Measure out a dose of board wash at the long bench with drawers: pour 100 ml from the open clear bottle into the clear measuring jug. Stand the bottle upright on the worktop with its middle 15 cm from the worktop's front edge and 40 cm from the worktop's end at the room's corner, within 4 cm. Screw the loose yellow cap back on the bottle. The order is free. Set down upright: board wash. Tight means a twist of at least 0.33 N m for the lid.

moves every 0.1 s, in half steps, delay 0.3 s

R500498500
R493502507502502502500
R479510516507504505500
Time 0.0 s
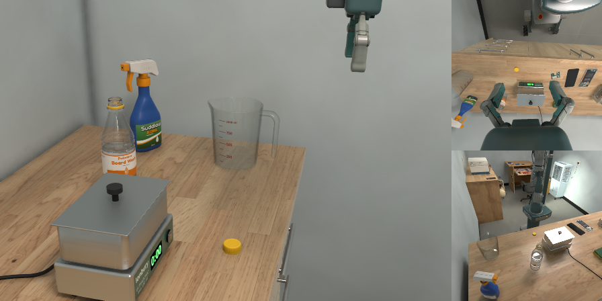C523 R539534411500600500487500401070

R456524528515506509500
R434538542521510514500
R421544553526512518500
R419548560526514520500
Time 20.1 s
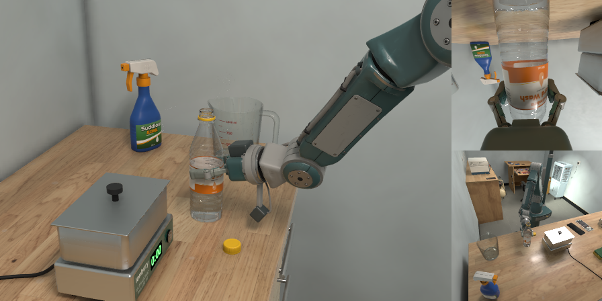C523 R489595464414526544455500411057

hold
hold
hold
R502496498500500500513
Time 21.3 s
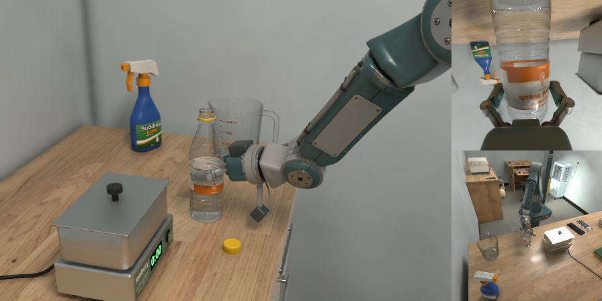C523 R489595464414526544455500411070

R540512480503512472500
R540512474503512466500
R537512470503510464500
R531512469503506464500
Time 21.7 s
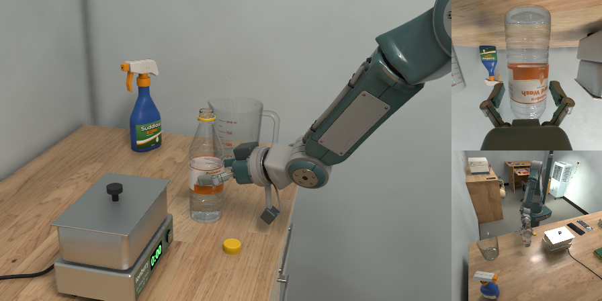C523 R495597461422537550449508414070

R525512470503502464500
R519512470501500464500
R514512473499496464500
R508510473497494464500
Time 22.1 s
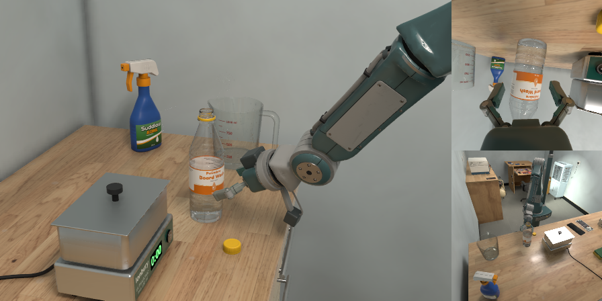C523 R501600456435553554449522417070

R504508474497492464500
R499508472497488464500
R496508474495486466500
R494506474493486468500
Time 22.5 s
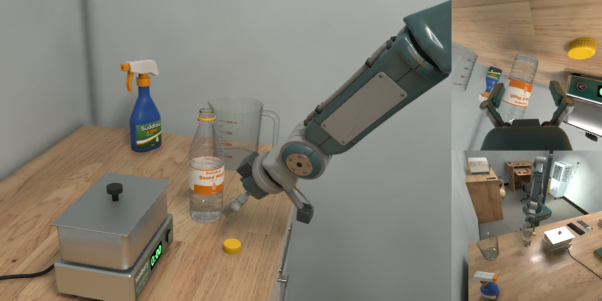C523 R503604449451571551461534415070

R494504474491484469500
R494502476491482469500
R492502479489480471492
R494500478488480473500
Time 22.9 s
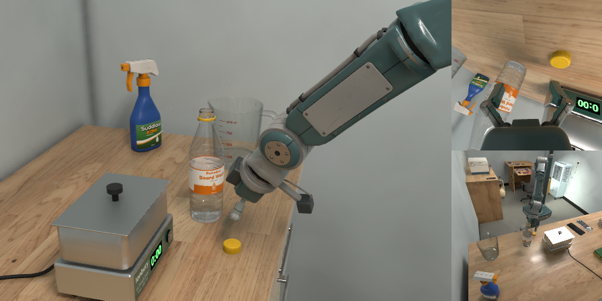C523 R502605444463582544477538410070

R494498480486480473489
R496498482484480473500
R501496484482480476494
R505496486480480478500
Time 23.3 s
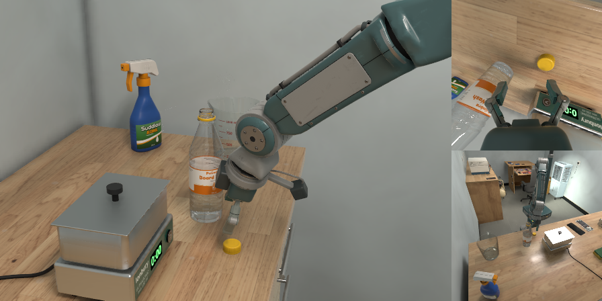C523 R500606439478593530500531405058

R507496487480478480500
R509496489478480482500
R511494493478482484500
R512494495483486488500
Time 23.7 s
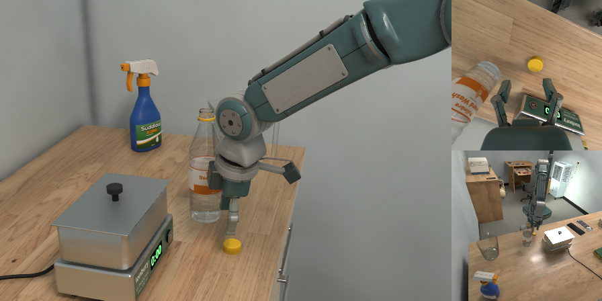C523 R500606436490598516517518403052

R510496497487492493500
R506496499
R504496500
hold
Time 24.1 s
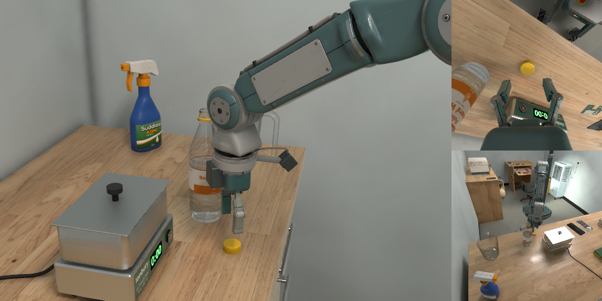C523 R502605435500600501530501405052

hold
hold
hold
hold
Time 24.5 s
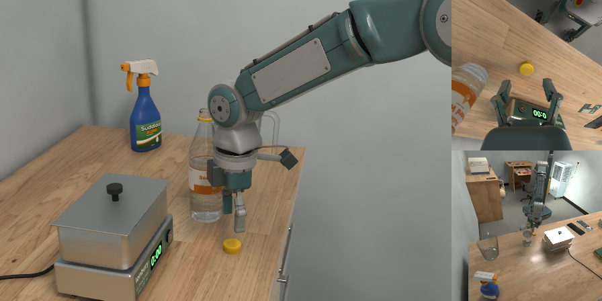C523 R503605435500600500530500405052

R502498500
hold
R502498500
hold
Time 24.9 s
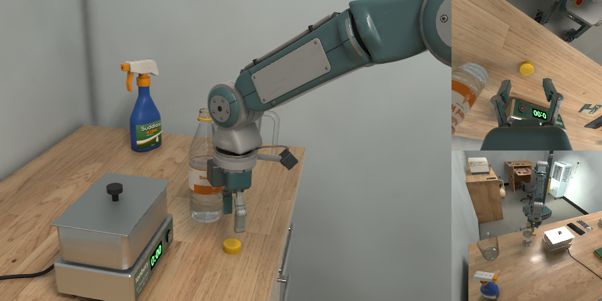C523 R503605435500600500530500405052

hold
R502512500
R500528500
R500542500
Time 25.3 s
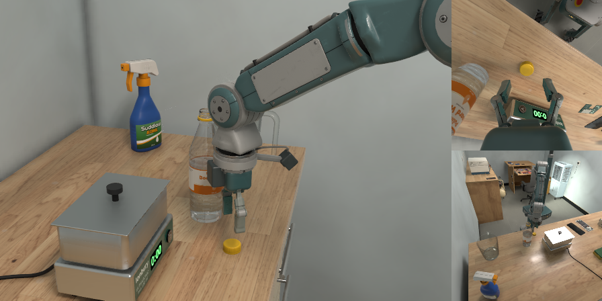C523 R503605435500600500530500405052

R502544498
R502534498
R502518500
R502506500
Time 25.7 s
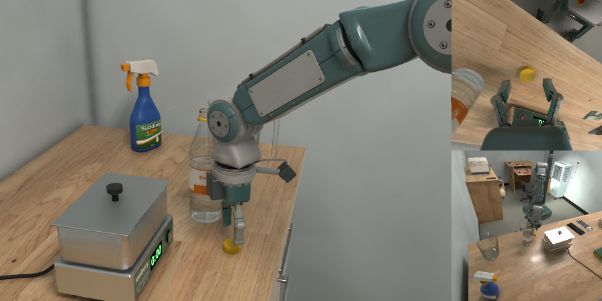C523 R502614435500600500530500405052

hold
hold
R502496498500500500460
R502496498500500500460
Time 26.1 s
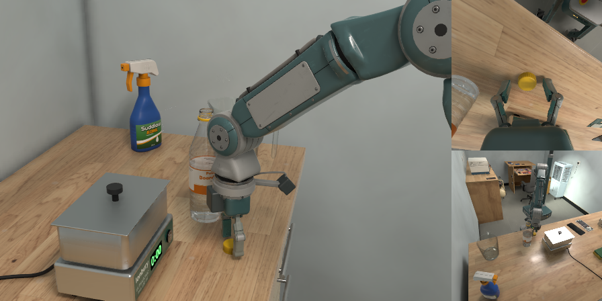C523 R502617435500600500530500405052

R502496500500500500460
R502498500500500500460
R502498500500500500468
hold
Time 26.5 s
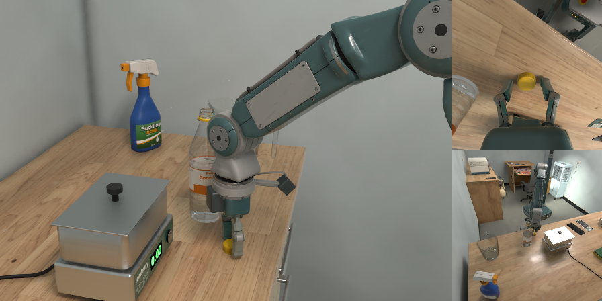C523 R502617435500600500530500405039

hold
hold
R500482498500494498500
R498462498498486498500
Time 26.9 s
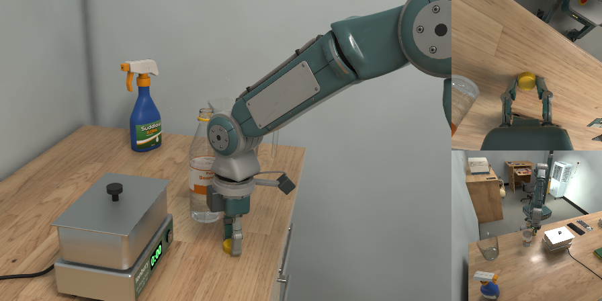C523 R502617435500600500530500405031

R494434501498478498500
R490410505498472500500
R489398509498468500500
R487398515500468502500
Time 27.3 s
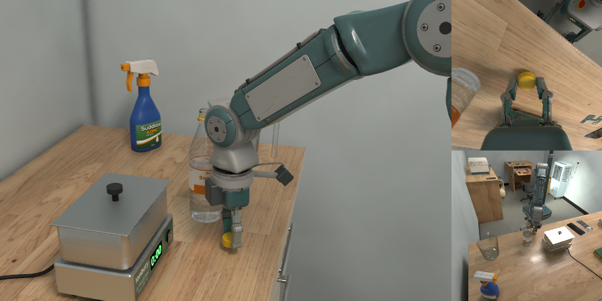C523 R502612435501600499537499407031

R486400521502470504500
R486402525502470504500
R487402529502468504500
R485404533505468506500
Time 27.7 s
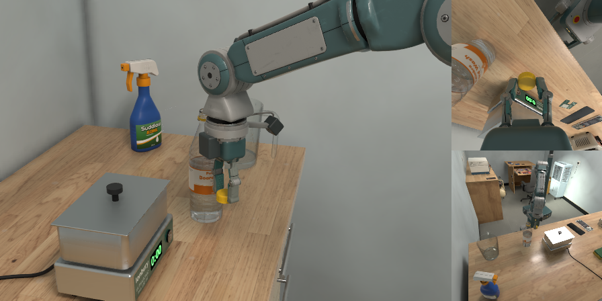C523 R499591438500600499557499418031

R487408537507468505500
R489414539506466503500
R492426541506466501500
R492440543506466501500
